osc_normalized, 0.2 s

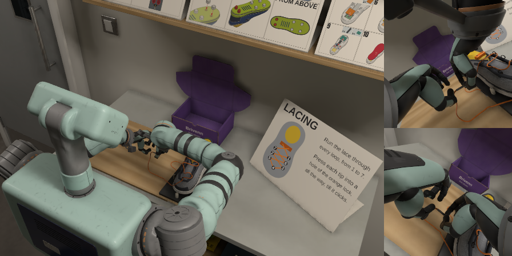R 472 124 116, -23 29 -93, 97 3 -23, 0, tips 15 32 90, 16 43 91, 6 38 53. L 476 156 134, 20 -33 -92, -97 6 -23, 3, tips 14 -28 90, 15 -51 92, 6 -36 62. Base. Camera -366 -492 1150, 66 37 -65, 49 -87 0

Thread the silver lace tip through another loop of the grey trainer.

[0.000, 0.000, 0.000, 0.000, 0.000, 0.000, 1.00, 0.000, 0.000, 0.000, 0.000, 0.000, 0.000, 0.000, 0.000, 0.000, -0.004, -0.051, -0.060, 0.006, -0.012, 0.014, 0.92, 0.000, 0.000, 0.000, 0.000, 0.000, 0.000, 0.000, 0.000, 0.000, 0.000, 0.000, 0.000]
